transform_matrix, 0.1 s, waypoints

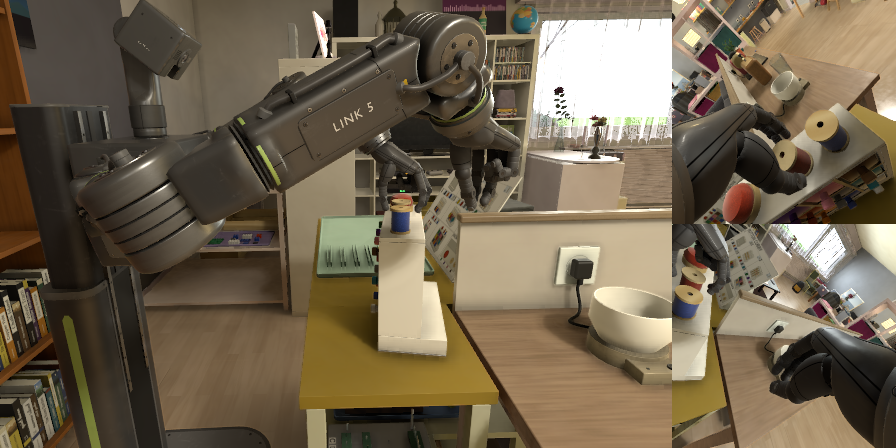R 583 -341 1092, 11 9 -99, 76 64 14, 6, tips 12 30 105, 20 48 105, 5 48 105, -8 34 56, -17 33 50. L 536 -124 1034, 0 -1 -100, -98 21 0, 45, tips 12 -10 104, 20 -68 105, 5 -68 105, -8 -34 55, -18 -33 50. Base. Camera 386 -821 1200, 4 96 -27, 100 -5 -2
right matrix: -0.643 0.758 0.110 0.583 0.766 0.636 0.090 -0.341 -0.002 0.142 -0.990 1.092; gripper: 0.006; thumb: 0.012 0.030 0.105; index: 0.020 0.048 0.105; middle: 0.005 0.048 0.105; ring: -0.008 0.034 0.056; little: -0.017 0.033 0.050
left matrix: -0.213 -0.977 -0.005 0.536 -0.977 0.213 -0.012 -0.124 0.012 0.002 -1.000 1.034; gripper: 0.045; thumb: 0.012 -0.010 0.104; index: 0.020 -0.068 0.105; middle: 0.005 -0.068 0.105; ring: -0.008 -0.034 0.055; little: -0.018 -0.033 0.050
base: 0.000 0.000 0.000

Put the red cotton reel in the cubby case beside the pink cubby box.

right matrix: -0.643 0.758 0.110 0.583 0.766 0.636 0.089 -0.341 -0.002 0.141 -0.990 1.092; gripper: 0.005; thumb: 0.012 0.031 0.104; index: 0.019 0.048 0.105; middle: 0.005 0.049 0.105; ring: -0.008 0.034 0.055
left matrix: -0.215 -0.977 -0.001 0.534 -0.977 0.215 -0.003 -0.123 0.003 0.001 -1.000 1.047; thumb: 0.012 -0.010 0.105; index: 0.019 -0.068 0.105
